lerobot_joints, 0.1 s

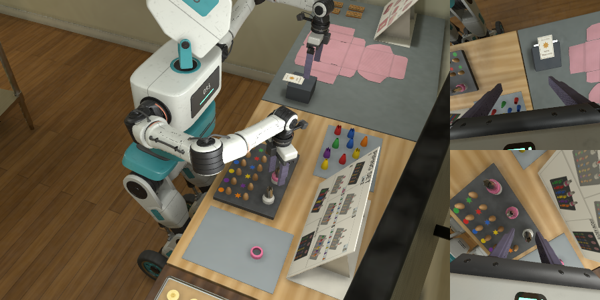R joints 108 22 -103 96 -74 82 20, 450 -63 124, 1 0 -100, 77 -63 0, 57. L joints -11 116 20 97 116 -94 15, 390 459 233, 0 0 -100, 0 100 0, 128. Torso joints 295. Base. Camera 699 -1017 1223, -30 64 -71, 90 44 2
{"right_j1.pos": 108.3, "right_j2.pos": 21.8, "right_j3.pos": -103.4, "right_j4.pos": 95.5, "right_j5.pos": -73.9, "right_j6.pos": 82.0, "right_j7.pos": 19.9, "right_grip.pos": 45, "left_j1.pos": -11.5, "left_j2.pos": 115.7, "left_j3.pos": 19.9, "left_j4.pos": 96.7, "left_j5.pos": 116.0, "left_j6.pos": -93.6, "left_j7.pos": 14.6, "left_grip.pos": 100, "t1.pos": 295.3, "forward.pos": 0.0, "left.pos": 0.0, "turn_left.pos": 0.0}

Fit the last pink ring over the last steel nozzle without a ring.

{"right_j1.pos": 107.6, "right_j2.pos": 28.0, "right_j3.pos": -103.3, "right_j4.pos": 97.3, "right_j5.pos": -75.1, "right_j6.pos": 83.6, "right_j7.pos": 7.0, "right_grip.pos": 45, "left_j1.pos": -11.4, "left_j2.pos": 115.8, "left_j3.pos": 19.9, "left_j4.pos": 96.8, "left_j5.pos": 115.9, "left_j6.pos": -93.6, "left_j7.pos": 14.7, "left_grip.pos": 100, "t1.pos": 295.3, "forward.pos": 0.0, "left.pos": 0.0, "turn_left.pos": 0.0}
